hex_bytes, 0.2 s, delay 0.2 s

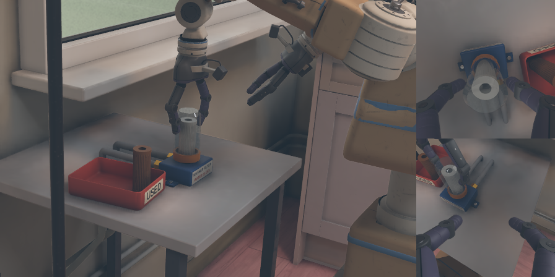R 122 419 1417, -69 72 3, 5 0 100, 66, tips 0 -41 146, 0 41 147. L -14 465 1336, 0 100 0, -61 0 -79, 57, tips 0 37 145, 0 -36 146. Base. Camera 585, 2 35 94, 100 -6 0

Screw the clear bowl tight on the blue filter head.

8008008008008008007918008008008008008007FD7F78067FF8017E28AF800800800800800800800800800
